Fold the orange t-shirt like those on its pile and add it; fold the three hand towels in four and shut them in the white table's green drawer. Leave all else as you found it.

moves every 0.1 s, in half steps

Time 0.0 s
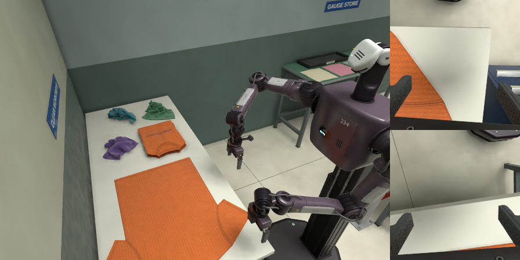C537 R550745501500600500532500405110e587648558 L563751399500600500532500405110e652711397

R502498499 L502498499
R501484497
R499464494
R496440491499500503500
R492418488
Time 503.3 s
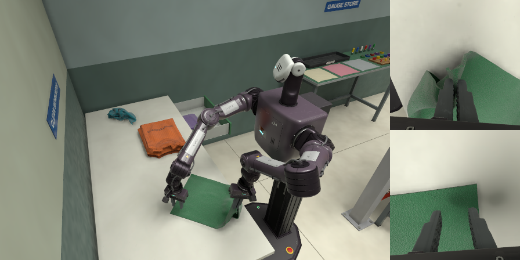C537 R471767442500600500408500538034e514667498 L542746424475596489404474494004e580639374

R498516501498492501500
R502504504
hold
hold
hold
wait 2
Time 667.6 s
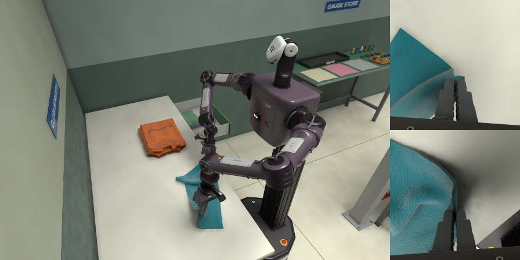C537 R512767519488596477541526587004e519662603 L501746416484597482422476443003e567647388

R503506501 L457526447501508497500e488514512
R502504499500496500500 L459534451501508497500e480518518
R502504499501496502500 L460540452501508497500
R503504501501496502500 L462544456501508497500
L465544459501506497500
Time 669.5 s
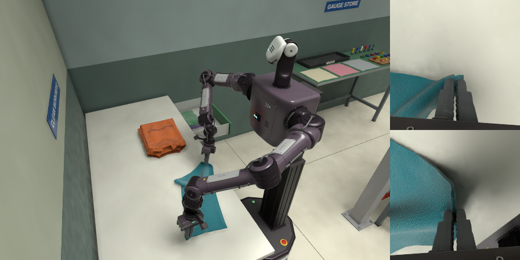C537 R510764518487596476537527589004e519662603 L486762399486598485415480451003e559657397

R472424482498506505500 L503498496501504502500
R466418479498506505500 L502498495501504502500
R461420478496506506500 L502498495501504502500
R458422480495506504500 L500500496501504502500
R454422482495506504500 L500498496501504502500
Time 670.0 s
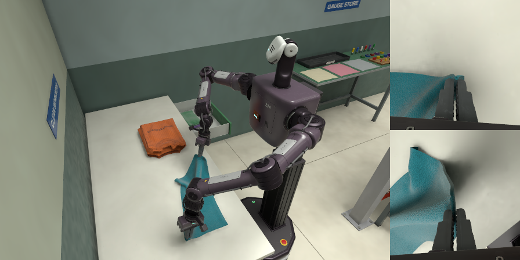C537 R500743513481595474541532586004e518656603 L485762398484598487414479454003e560656395

R451424481496506506500 L503498496500504500500
R450428479496508506500e482476484 L503496496500504500500
R446430479494508507500 L501496497500504500500
R441432479493510508500 L500496496501504502500
R440434480493510508500 L503494496501504502500
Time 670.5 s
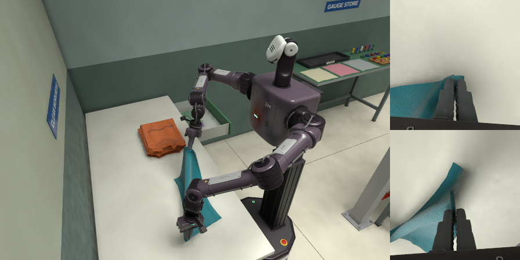C537 R485724508474592471545538581004e515650600 L485762397483598488412479457003e561656395

R437436479494510507500 L503490496500504500500
R434438478494510507500 L501490497500504500500
R436442477494508507500 L500492496500504500500
R448454483496506506500
R464466488495506504500 L504494498500502500500
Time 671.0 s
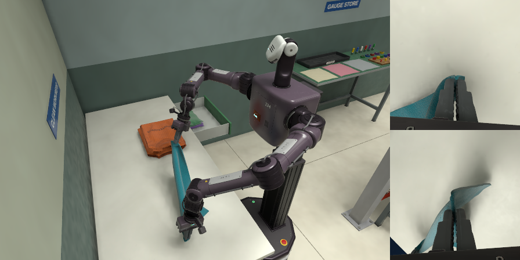C537 R468708502467589469549544575004e511647595 L485760396482598488411479459003e561655394

R482482495
hold
R504498500501500502500
hold
R502498499 L502500499
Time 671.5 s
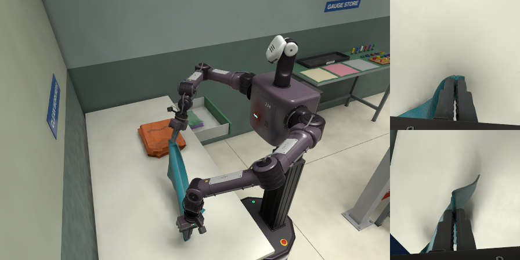C537 R465706501465588469549546574004e510646594 L485760396482598488411479460003e562654394

hold
hold
hold
hold
hold
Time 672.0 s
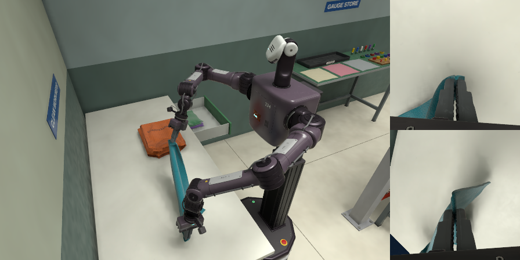C537 R465706501465588469549546574004e510646594 L485760396482598488411479460003e562654394

hold
hold
hold
hold
hold
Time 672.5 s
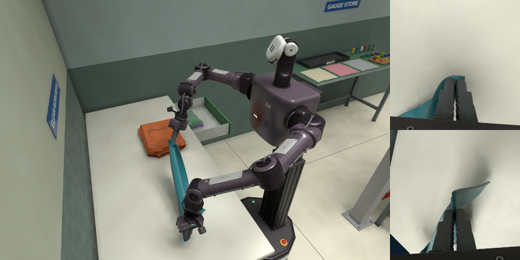C537 R465706501465588469549546574004e510646594 L485760396482598488411479460003e562654394

hold
hold
hold
hold
hold
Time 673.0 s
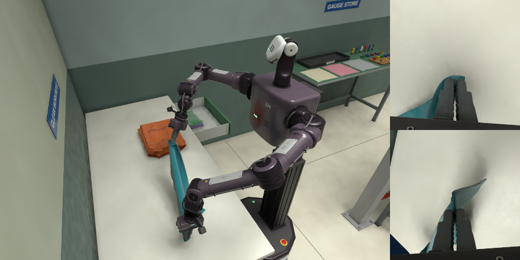C537 R465706501465588469549546574004e510646594 L485760396482598488411479460003e562654394

hold
hold
hold
hold
hold
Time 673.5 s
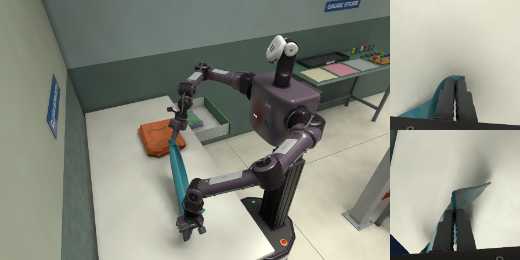C537 R465706501465588469549546574004e510646594 L485760396482598488411479460003e562654394

hold
hold
hold
hold
hold
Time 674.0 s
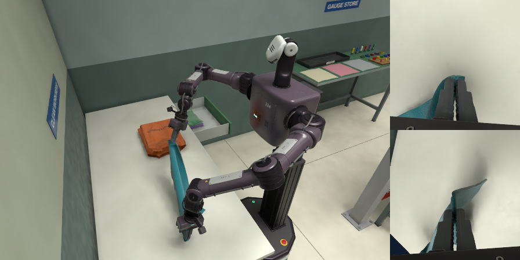C537 R465706501465588469549546574004e510646594 L485760396482598488411479460003e562654394

hold
hold
hold
hold
hold
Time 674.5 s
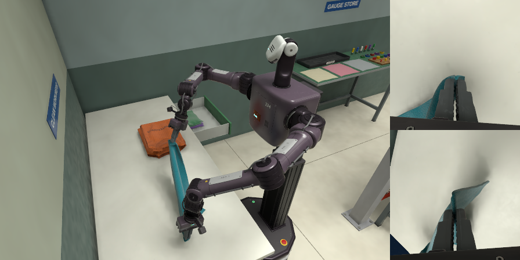C537 R465706501465588469549546574004e510646594 L485760396482598488411479460003e562654394

hold
hold
hold
R489500494e492494488 L501498497e494502507
R472504487499502503500 L498498496
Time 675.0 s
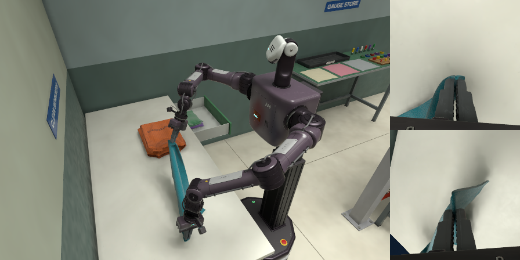C537 R464706501465588469549546574004e509646593 L485760395482598488411479460003e561654394

R455514479497504504500 L493500494
R451526476498506505500 L492502493502500499500
R475542490500506504500 L496506495
R509554505501504502500 L502508499
R536552516 L506506504
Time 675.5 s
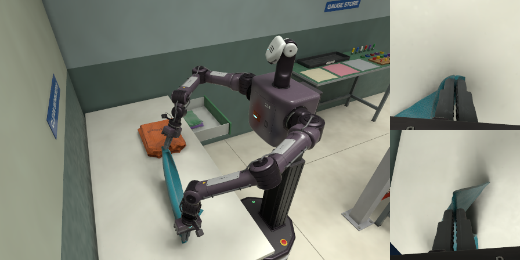C537 R455714497462587470551547572004e507649589 L482761394483598489411480460003e560656396

R551548520502502499500 L509504505
R557548522501500497500 L509506505
R554548521501500497500 L508508503
R554548521502498495500 L505506502
R556548520504498494500 L506504504
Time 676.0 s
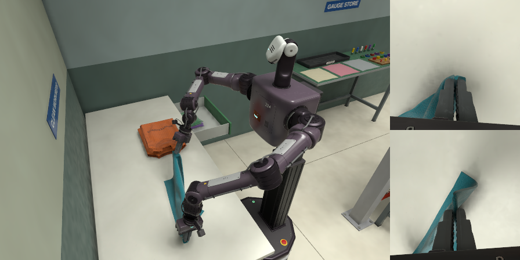C537 R468728503463588471552545572004e511654595 L484763395483598489411480460003e560657396

R557548522504498494500e509506509 L506504504
R558548524504498494500 L508504503
R557544522504498494500 L509504505
R557548522503498492500 L509504505
R556548520503498492500 L507504506
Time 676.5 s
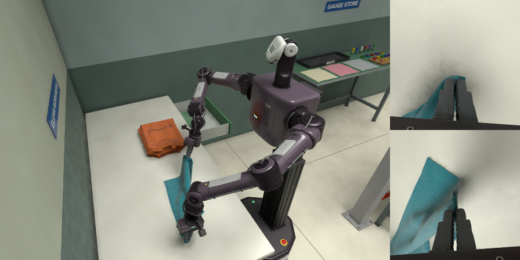C537 R483742509469591474553539575004e515656599 L485765396483598489411480460003e561658395

R556548520504496494500 L507504506
R556550520506496493500 L507506506
R554552521509496491500 L509508505501502497500
R553550519509496491500 L507508506501504497500
R553552519508496489500 L506508504
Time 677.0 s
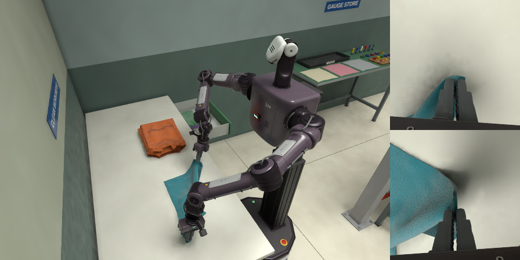C537 R498756514477595478553531579004e516661600 L486767398484598490410481460003e561659396

R553552519508496489500 L507508506501502497500
R553550519509496491500 L507508506501502497500
R543542515506498493500e492514484 L505508506
R529530511505498496500 L506506504502502499500
R516514506 L505502502
